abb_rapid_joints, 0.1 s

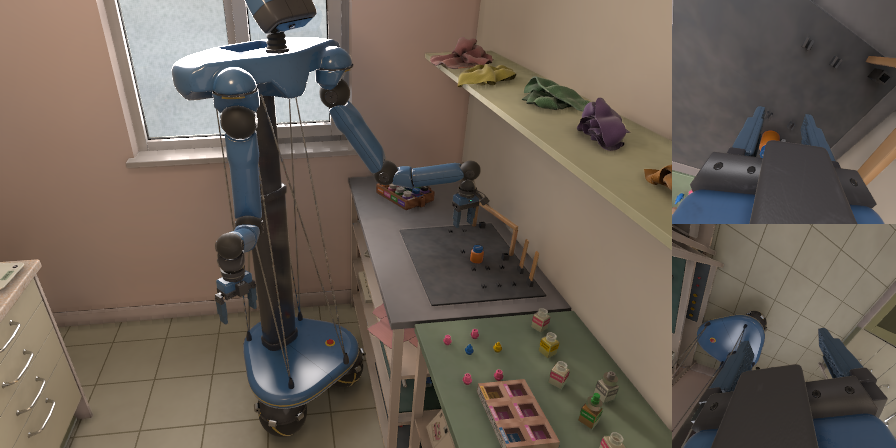R joints 45 1 116 0 -113 -45, 336 -470 992, 5 -5 -100, 0 -100 5, 94. L joints 31 28 76 0 -104 127, 524 478 974, -1 0 -100, 38 93 0, 54. Torso joints 800. Base. Camera 1359 -1067 1947, -61 61 -50, 71 70 -2
T_ROB_R: MoveAbsJ [45.0,1.4,115.8,0.1,-113.2,-44.9], vmax, fine, tool0;
T_ROB_R: g_MoveTo 94.0;
T_ROB_L: MoveAbsJ [30.5,27.5,75.8,-0.2,-103.8,127.3], vmax, fine, tool0;
T_ROB_L: g_MoveTo 54.0;
Set_torso [800.2];
Set_base [0.0,0.0,0.0];

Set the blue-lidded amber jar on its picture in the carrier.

T_ROB_L: MoveAbsJ [25.9,32.6,67.4,0.1,-100.0,131.5], vmax, fine, tool0;
Set_base [0.0,0.1,0.0];
